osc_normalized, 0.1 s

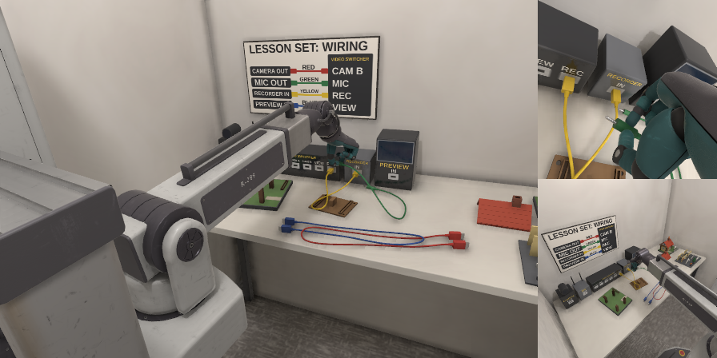R 728 -35 111, 2 5 -100, 94 -33 0, 0, tips 17 37 104, 19 57 103, 7 33 70, -8 28 64, -17 31 56. Base. Camera -275 -492 596, 73 54 -43, 56 -82 -8

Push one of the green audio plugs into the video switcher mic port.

[-0.018, 0.076, 0.005, 0.001, -0.004, -0.114, 1.00, 0.000, 0.000, 0.000, 0.000, 0.000, 0.000, 0.000, 0.000, 0.000, 0.000, 0.000, 0.000, 0.000, 0.000, 0.000, 0.000, 0.000, 0.000]
